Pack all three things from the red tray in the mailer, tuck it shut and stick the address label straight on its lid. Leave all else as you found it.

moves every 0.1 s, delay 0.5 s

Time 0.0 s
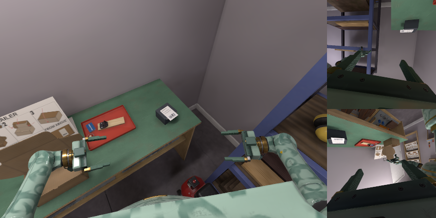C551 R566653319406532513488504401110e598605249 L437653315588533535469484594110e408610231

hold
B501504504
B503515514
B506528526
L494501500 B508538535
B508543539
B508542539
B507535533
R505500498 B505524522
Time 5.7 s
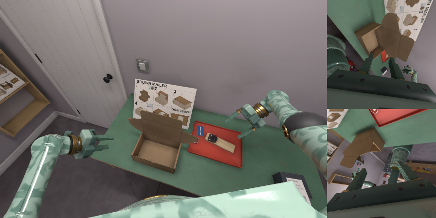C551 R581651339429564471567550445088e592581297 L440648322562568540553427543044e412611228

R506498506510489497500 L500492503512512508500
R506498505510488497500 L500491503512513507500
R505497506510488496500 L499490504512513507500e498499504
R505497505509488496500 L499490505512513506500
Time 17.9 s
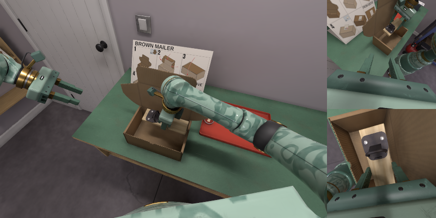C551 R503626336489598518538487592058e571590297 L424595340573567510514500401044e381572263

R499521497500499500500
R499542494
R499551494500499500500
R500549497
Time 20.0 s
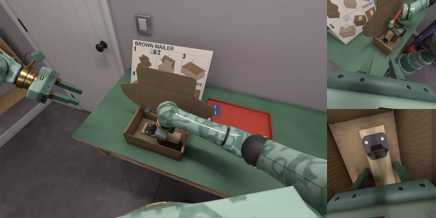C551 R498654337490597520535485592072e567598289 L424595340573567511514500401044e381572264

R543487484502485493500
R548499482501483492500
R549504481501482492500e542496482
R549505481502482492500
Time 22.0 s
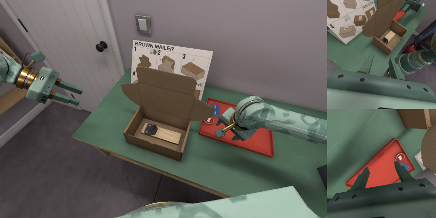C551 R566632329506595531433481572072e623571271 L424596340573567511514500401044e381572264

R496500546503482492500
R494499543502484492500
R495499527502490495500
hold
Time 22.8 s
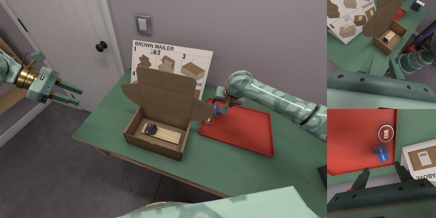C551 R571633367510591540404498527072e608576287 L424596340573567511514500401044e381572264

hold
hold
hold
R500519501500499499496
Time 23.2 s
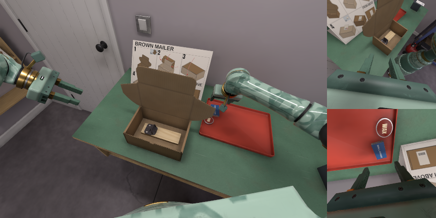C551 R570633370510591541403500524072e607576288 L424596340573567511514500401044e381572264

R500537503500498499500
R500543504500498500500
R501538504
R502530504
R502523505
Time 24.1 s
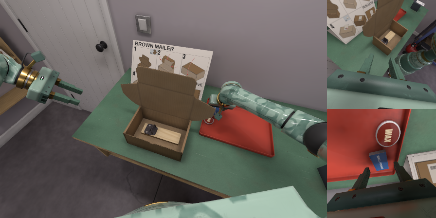C551 R570649372509591541402500522068e602582288 L424596340573567511514500401044e381572264

hold
hold
hold
R501499500
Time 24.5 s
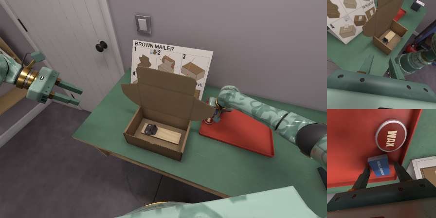C551 R571655373509591541402500522068e599584289 L424596340573567511514500401044e381572264

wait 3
R500499500500499500460
R500499500500499500460
R500500499500500500460
R500500499500500500490
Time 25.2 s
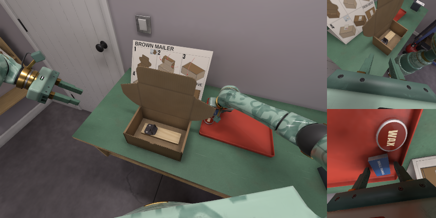C551 R571655373509591541402500522068e599584289 L424596340573567511514500401044e381572264

R500488498500500500490
R500468497500500500490
R499459487
R498467470500500499500e524491485
R498479457500501498500
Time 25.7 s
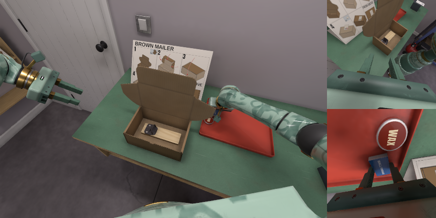C551 R571655373509591541402500522043e599584289 L424596340573567511514500401044e381572264

R499486450500501498500
R498489448499501498500
R497490448
R493489449499501499500
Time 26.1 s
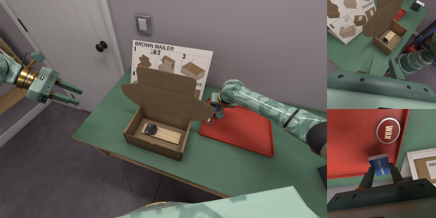C551 R571646372509590542402500521043e604580287 L424596340573567510514500401044e381572263

R488487450499503500500
R482484453500505501500
R476482458500506502500
R468483466500506503500
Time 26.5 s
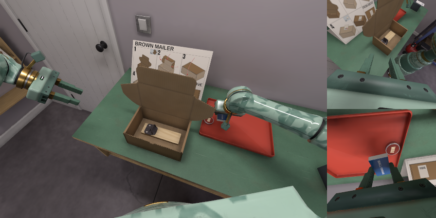C551 R570637351512590543403503523043e615577278 L424596340574567510514500401044e381572264

R459486477500506503500
R453491491500505502500
R451497505499503500500
R450501513
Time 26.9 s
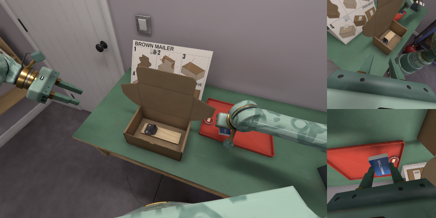C551 R566632333514590542403503525043e620574272 L424596340574567510514500401044e381572264

R451502516
R451501517
R451501517500500500500
R451502517
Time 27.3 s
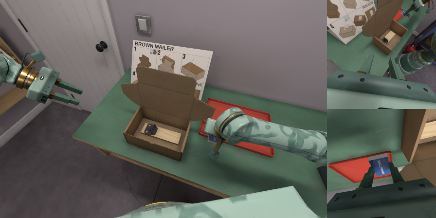C551 R548626321514590542406498534043e610583277 L424595340573567511514500401044e381572264

R451502517499500501500e451504512
R462501513
R482500505
hold
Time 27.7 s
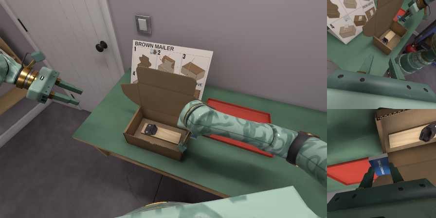C551 R527626328515590540406500535043e588592289 L424596340573567511514500401044e381572264

hold
hold
hold
R500519500
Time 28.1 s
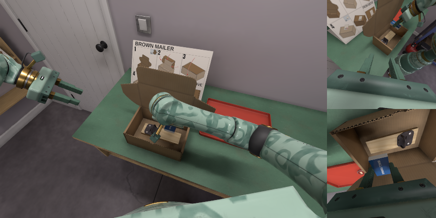C551 R508627335515591539407501536043e568593295 L424596340573567511514500401044e381572263

R500538500
R501546500
R500543499501499500500
R500535499
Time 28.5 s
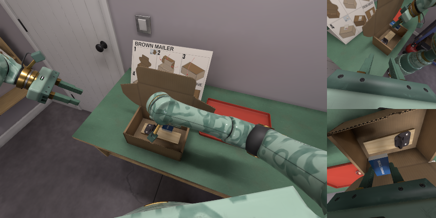C551 R507627335514591539406500535043e567593295 L424596340573567511514500401044e381572264

R500525499
R500513499
hold
hold
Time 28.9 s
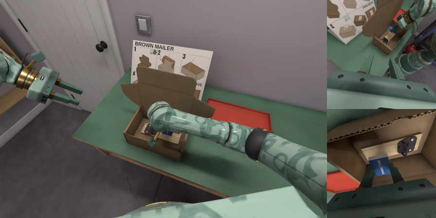C551 R507638335515591539407500536043e568596292 L424596340573567511514500401044e381572264

R501500500
hold
R500500500500500500515
R500499500
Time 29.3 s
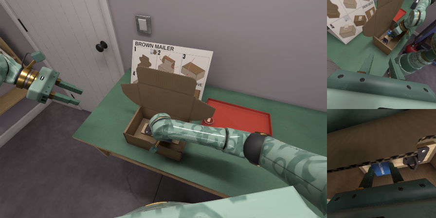C551 R507651335515590540406500535043e567597291 L424596340573567511514500401044e381572264

hold
hold
R500496499
R500477499
R501456500
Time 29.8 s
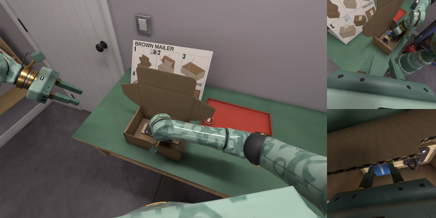C551 R507652335515591540406500535056e568597291 L424596340573567511514500401044e381572264

R503446499500502500500
R507448497499505501500
R517464494499510503500
R527484490498515505500
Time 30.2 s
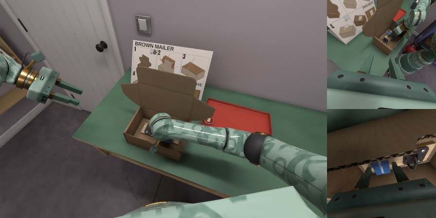C551 R507651335515591540406500535058e568597291 L424596340573567511514500401044e381572264

R532496488498518506500
R533501487498519506500
R532503487497519506500
R532504487497519507500
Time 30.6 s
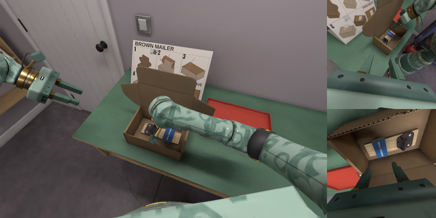C551 R509629334515591539408498539058e569595293 L424596340574567511514500401044e381572264

R532504487498519507500
R532503487498518506500
R531503487498518506500
R531503488498518506500
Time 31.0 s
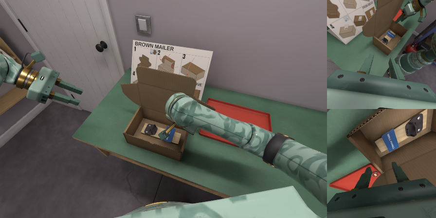C551 R522627329515593533422491561058e579596289 L424596340574567511514500401044e381572264

R531503489497518507500
R530503490497518507500
R528503494498518506500
R526502499498517506500e521491483
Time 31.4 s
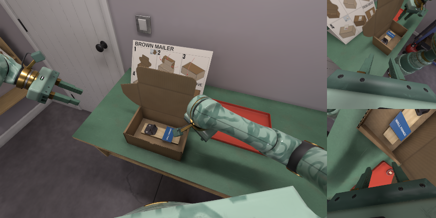C551 R535629323513596526442486580058e592595282 L424596340574567511514500401044e381572264

R525501505498517507500
R523500511498518507500
R521499518498518507500
R519499523498518507500
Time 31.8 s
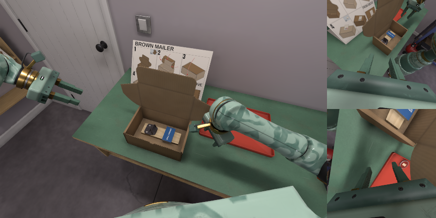C551 R547630319509597521465484592058e605591274 L424596340574567511514500401044e381572264

R516499527498518507500
R512499529498517507500
R507499531499517507500e490505511
R502500532499518506500e485508514
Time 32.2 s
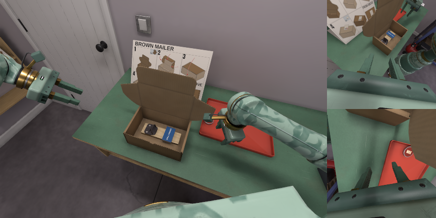C551 R558631321504599516492484598058e613586268 L424596340574567511514500401044e381572264

R496502533498518506500
R490502534497518506500
R485503535497518506500
R484503533498517505500
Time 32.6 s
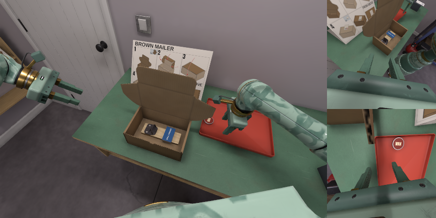C551 R565631333496599512523489597058e614584270 L424596340573567511514500401044e381572264

R489502521499510503500
hold
R499499500501500500500
hold
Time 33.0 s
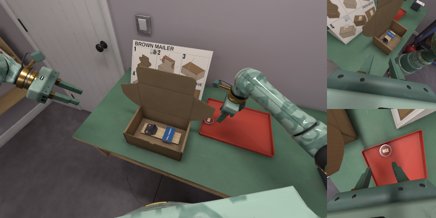C551 R564631346490599510546495589058e606587278 L424595340573567511514500401044e381572264

R500503500501500500522
R500520501
R499537501
R499542501
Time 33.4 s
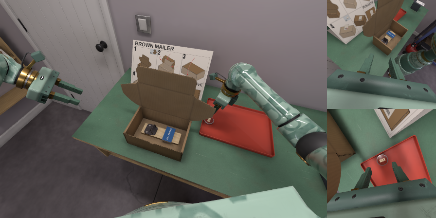C551 R560632355486599509559501581058e599588285 L424596340573567511514500401044e381572263

R498539502
R498532501
R498525501
R499514500
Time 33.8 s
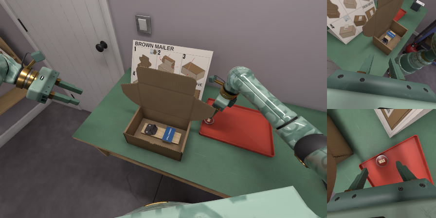C551 R559638356486598510559500581080e598589284 L424596340573567511514500401044e381572264

hold
hold
R500499500
R500499500501500500460
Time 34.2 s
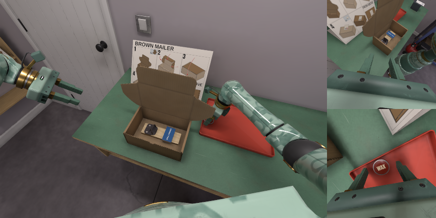C551 R559653356486599510559501581080e593594283 L424595340573567511514500401044e381572264

R500499500501500500460
R500500500500500500460
R500500500500500500460
R500496500500500500490
R500479499500500500490e503498500
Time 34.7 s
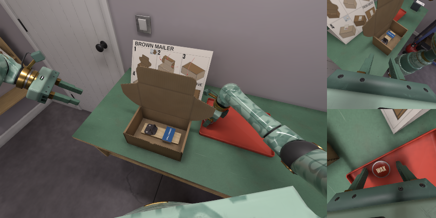C551 R558656357486599510559500581080e591595283 L424595340573567511514500401044e381572264

R500459500500500500490
R500450499
R500449499499500500500
R500449500
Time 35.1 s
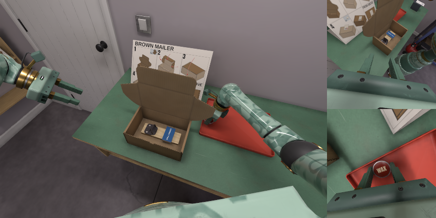C551 R558656357486598511559500581047e591595283 L424595340573567511514500401044e381572264

R500449500
R500449500
R500452499
R500470499
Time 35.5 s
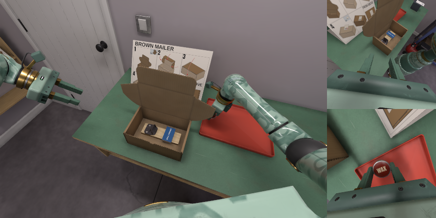C551 R558644357486598511559499581047e595592283 L424596340573567510514500401044e381572264

R501489500
R501498500
hold
hold
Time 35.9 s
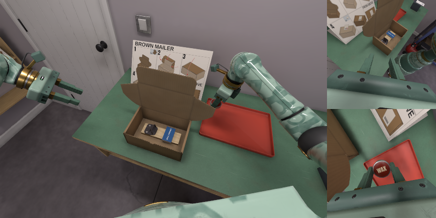C551 R558620357486598511559499581047e600584288 L424596340574567510514500401044e381572264

B499505493
B498513480
B497522466
B496530455
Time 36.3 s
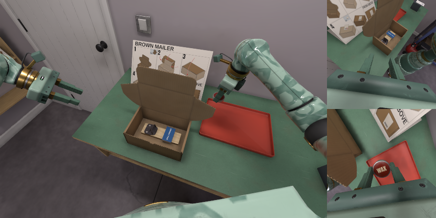C551 R558612357486598511559500581047e602579291 L424596340573567510514500401044e381572264

B495537444
B495543436
B495546431
B495548429
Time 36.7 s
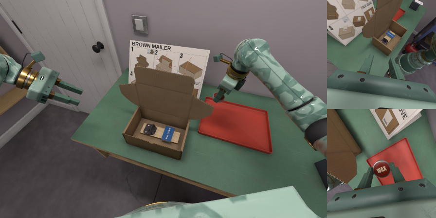C551 R558612357486598511559500581047e601579292 L424596340573567511514500401044e381572262

B495547429
B495545433
B495540440
B495533450
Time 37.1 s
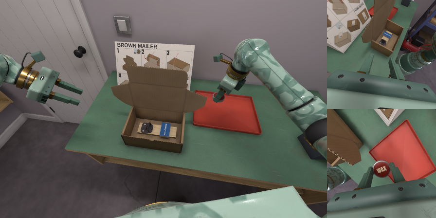C551 R558612357486598511559500581047e601579291 L424596340573567511514500401044e381572264

B496526461
B498517474
B499508488
hold
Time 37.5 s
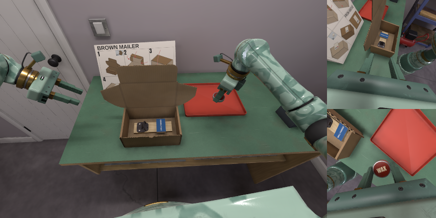C551 R558612357486598511559500581047e602579294 L424596340573567510514500401044e382572262

hold
hold
hold
hold
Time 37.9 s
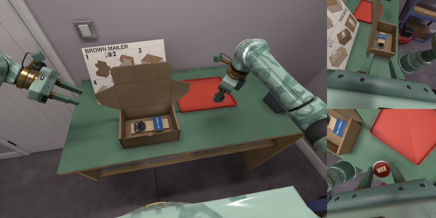C551 R559612357486598511559499581047e602579291 L424596340574567510514500401044e381572264

hold
hold
R478504493499506499500
R456509486497512499500
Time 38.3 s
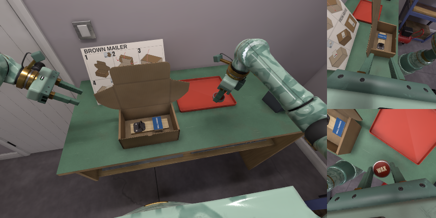C551 R558612357486598511559500581047e602579291 L424596340573567511514500401044e381572264

R446510483497515498500
R447510483497515498500e471508512
R448510483497514499500e468509512
R448510483497514499500e466507512
